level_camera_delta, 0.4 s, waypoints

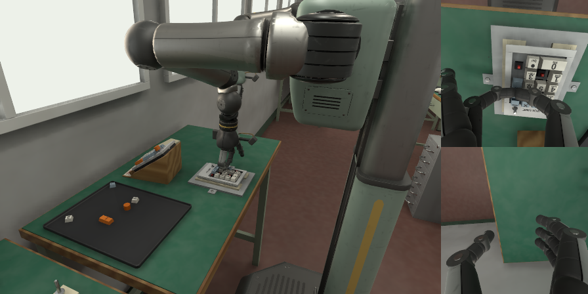R 76 306 1149, 1 100 0, -38 0 -92, 72, tips 0 -45 145, 23 44 147, 0 44 147, -23 44 147. L 35 445 813, 1 100 4, -38 4 -92, 0, tips 0 8 127, 23 -97 134, 0 -5 130, -23 -97 134. Base. Camera 479, 1 41 91, 100 -3 0

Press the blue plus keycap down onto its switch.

R500501500t500500500i500500500m500500499r500501501 L500508500500500500500t500496499i500509506m500505498r500510507 B500500500
